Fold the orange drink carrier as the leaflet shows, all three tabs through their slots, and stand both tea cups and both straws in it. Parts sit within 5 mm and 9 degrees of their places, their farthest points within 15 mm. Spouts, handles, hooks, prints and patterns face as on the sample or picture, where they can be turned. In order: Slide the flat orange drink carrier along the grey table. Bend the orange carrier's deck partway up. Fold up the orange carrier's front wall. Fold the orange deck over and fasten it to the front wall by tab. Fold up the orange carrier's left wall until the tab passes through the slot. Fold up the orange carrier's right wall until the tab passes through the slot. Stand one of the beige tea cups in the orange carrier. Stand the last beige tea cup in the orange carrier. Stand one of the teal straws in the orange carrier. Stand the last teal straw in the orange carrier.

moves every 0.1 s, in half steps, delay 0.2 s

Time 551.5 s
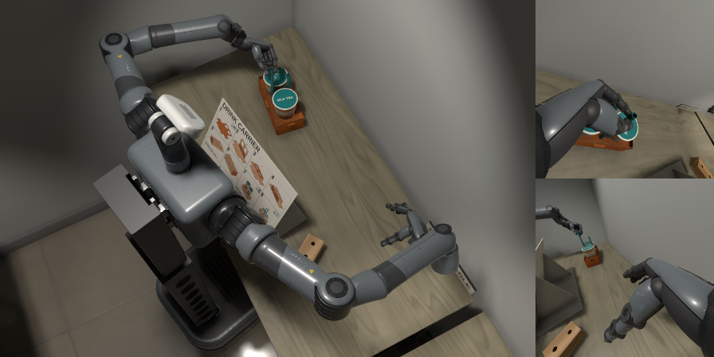C566 R576899388429569517523499597096t517487622i529604624m506607625r482607621e532839318 L488895523535545418419470449000t516463624i525441625m506456568r487459561e370852513

L500522500
L502530501
L502534501
L500536500
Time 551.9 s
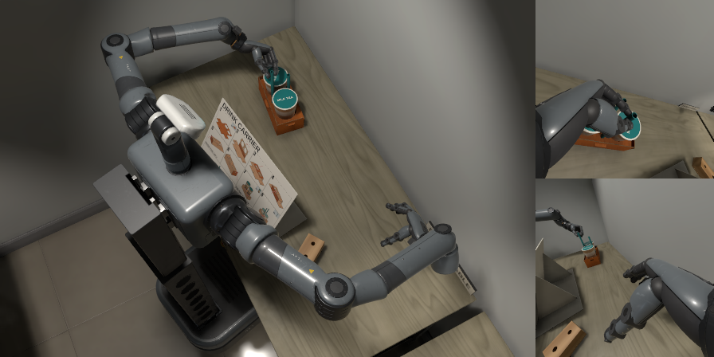C566 R576899388429569517523499597096t517487622i529604624m506607625r482607621e532839318 L488899524535545418419470449000t516463624i525441625m506456568r487459561e371854513

L500530500
L500522500
L500516500501500498500
L498512499
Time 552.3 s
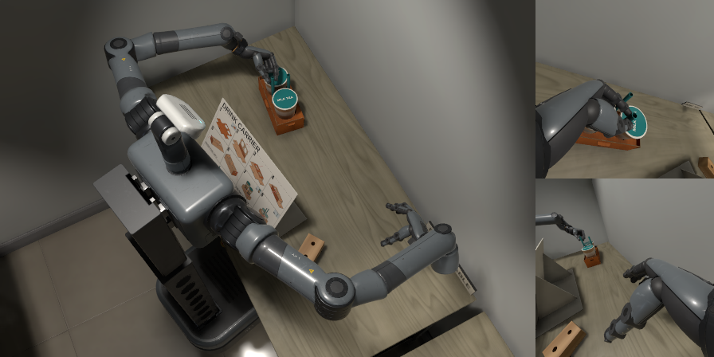C566 R576899388429569517523499597096t517487622i529604624m506607625r482607621e532839318 L488907524535545418419470449000t516463624i525441625m506456568r487459561e372858512

L500506500
L500502500
hold
hold
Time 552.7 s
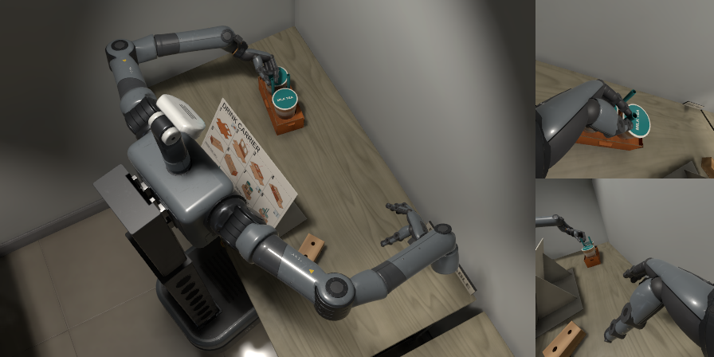C566 R576899388429569517523499597096t517487622i529604624m506607625r482607621e532839318 L488909524536545418419471449000t516463624i525441625m506456568r487459561e372860512

hold
Lt501498499i500503499
Lt501500500i500501500
Lt500501500i500499500
Lt500501500i500498500
Lt500502500i500497500
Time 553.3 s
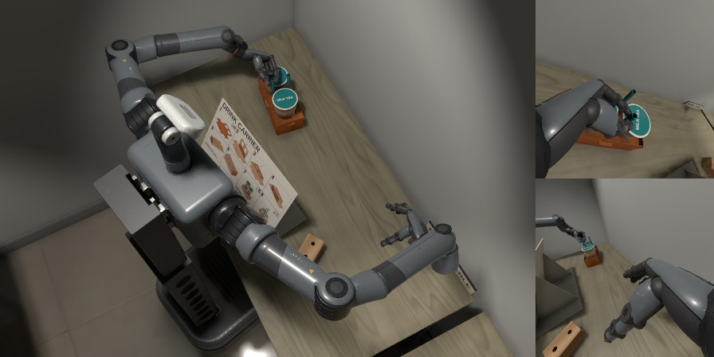C566 R576899388429569517523499597096t517487622i529604624m506607625r482607621e532839318 L488909524535545418419471449000t516464624i525440626m506456568r487459561e372860512

Lt500503500i500497500
Lt500509500i501493500m500500502r500501502
Lt500511499i501491499m500500504r500501504
Li500494499m500500505r500501504
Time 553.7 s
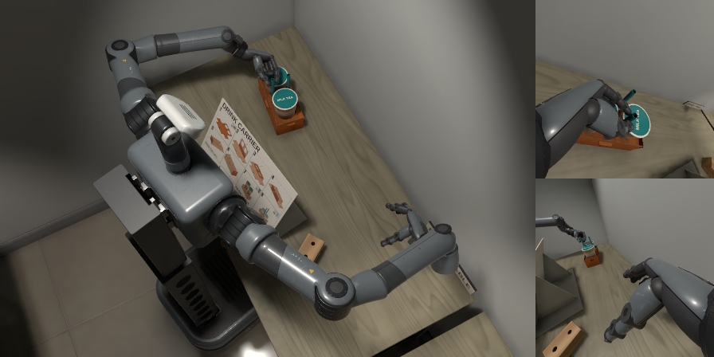C566 R576899388429569517523499597096t517487622i529604624m506607625r482607621e532839318 L488909524535545418419471449003t516466624i525438626m506456568r487459561e372860512

Lm500500504r500500503
Lr500500502
hold
Lm500500501r500500501
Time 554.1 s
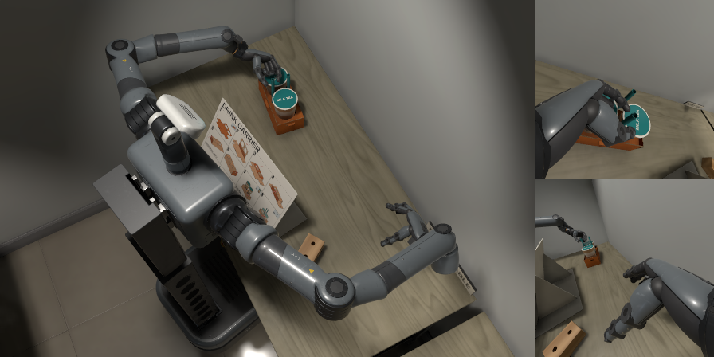C566 R576899388429569517523499597096t517487622i529604624m506607625r482607621e532839318 L488909524535545418419471449017t516477623i526430625m506456573r487460565e372860512

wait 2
L494494510
L490486521
L491478523
L491474523
L489464525
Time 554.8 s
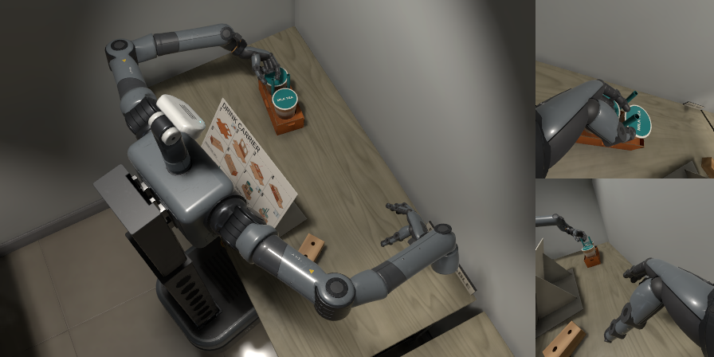C566 R576899388429569517523499597096t517487622i529604624m506607625r482607621e532839318 L488908525536545418419471449017t516477623i526430625m506456575r487460567e372859512

L489452528
L491442526e497470503
L490436521
L491436516
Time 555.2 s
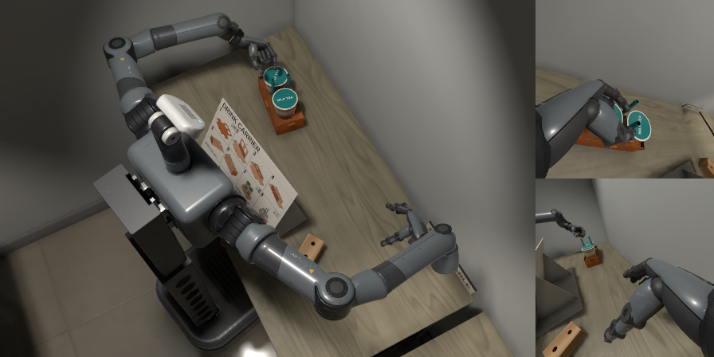C566 R576899388429569517523499597096t517487622i529604624m506607625r482607621e532839318 L485900531536545418419471449017t516477623i526430625m506456575r487460567e372856513

L494438513
L497452510
L498470506
L499484504
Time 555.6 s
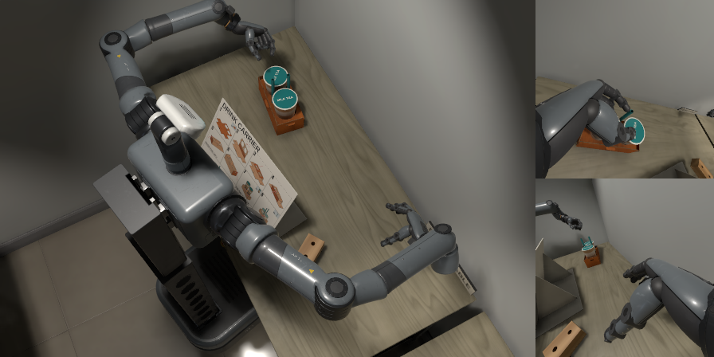C566 R576899388429569517523499597096t517487622i529604624m506607625r482607621e532839318 L483888535536545418419471449017t516477623i526430625m506456575r487460567e371850513

hold
L500500500
hold
hold
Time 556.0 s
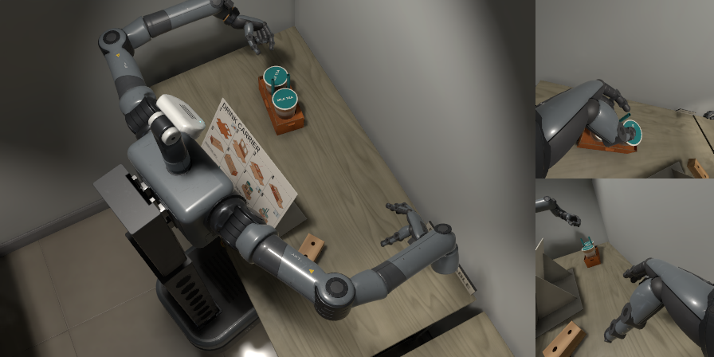C566 R576899388429569517523499597096t517487622i529604624m506607625r482607621e532839318 L483882536536545418419471449017t516477623i526430625m506456575r487460567e371849513

hold
hold
hold
hold
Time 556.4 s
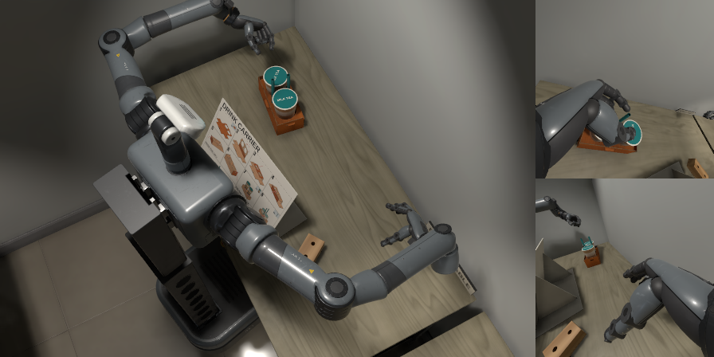C566 R576899388429569517523499597096t517487622i529604624m506607625r482607621e532839318 L483882536536545418419471449017t516477623i526430625m506456575r487460567e371849513

hold
hold
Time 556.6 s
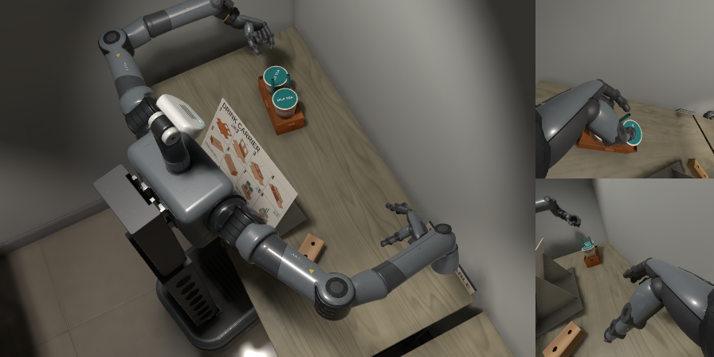C566 R576899388429569517523499597096t517487622i529604624m506607625r482607621e532839318 L483882536536545418419471449017t516477623i526430625m506456575r487460567e371849513

hold
hold
hold
hold
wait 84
done
